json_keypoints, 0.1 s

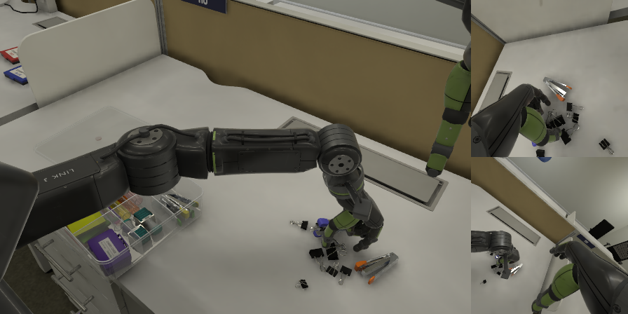R 489 -223 370, 0 0 -100, 100 0 0, 96, tips 15 -12 123, 21 106 124, 4 106 125, -13 107 122, -28 104 102. L 561 -127 29, -22 18 -96, -67 69 28, 33, tips 15 -13 124, 15 -80 125, 6 -44 74, -10 -40 66, -21 -39 60. Camera 79 -247 618, 60 48 -64, 63 -78 1
{"right": {"points": [489.3, -223.3, 490.0, 431.0, -223.3, 370.1, 547.0, -223.3, 369.8], "thumb": [14.9, -12.0, 123.1], "index": [21.1, 105.6, 124.2], "middle": [3.9, 106.3, 125.3], "ring": [-12.6, 106.7, 121.6], "little": [-28.2, 104.3, 102.2]}, "left": {"points": [587.6, -148.7, 143.9, 543.5, -109.1, 36.2, 579.1, -145.6, 21.3], "thumb": [14.8, -13.5, 124.1], "index": [15.3, -79.6, 124.9], "middle": [6.1, -43.7, 74.3], "ring": [-10.0, -40.4, 66.1], "little": [-21.3, -39.1, 59.6]}}

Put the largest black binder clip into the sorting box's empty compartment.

{"right": {"points": [489.2, -223.2, 489.9, 431.0, -223.3, 370.1, 547.0, -223.4, 369.8]}, "left": {"points": [587.0, -148.5, 134.6, 542.8, -108.9, 27.0, 578.5, -145.5, 12.0], "thumb": [14.8, -13.3, 124.1], "index": [15.2, -79.8, 124.9], "middle": [6.1, -43.7, 74.4], "ring": [-10.0, -40.4, 66.3], "little": [-21.0, -39.1, 59.4]}}
